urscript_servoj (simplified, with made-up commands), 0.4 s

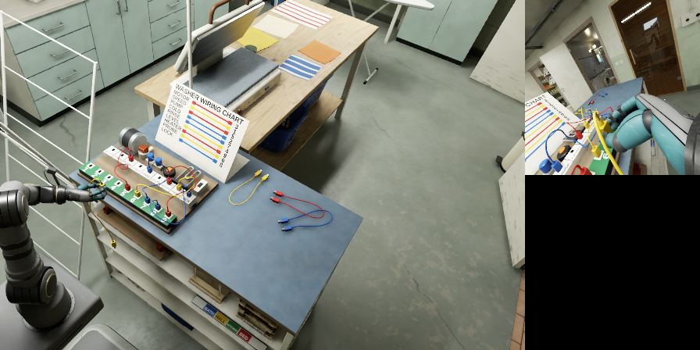R joints -33 10 21 130 101 -83 36, 423 132 1085, 94 -3 -34, -3 -100 1, 12, tips 13 25 104, 17 49 106, 3 50 105. Torso joints 574. Base. Camera -71 -706 2156, 62 29 -73, 53 -84 12
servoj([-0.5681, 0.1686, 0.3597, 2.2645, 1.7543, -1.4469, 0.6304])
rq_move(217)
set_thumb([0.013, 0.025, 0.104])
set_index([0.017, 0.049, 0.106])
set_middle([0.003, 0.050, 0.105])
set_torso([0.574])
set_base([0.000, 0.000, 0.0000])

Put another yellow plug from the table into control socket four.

servoj([-0.5545, 0.4757, 0.2994, 2.0475, 1.6157, -1.4234, 0.7017])
rq_move(255)
set_thumb([0.014, 0.043, 0.098])
set_index([0.017, 0.035, 0.101])
set_middle([0.004, 0.045, 0.102])
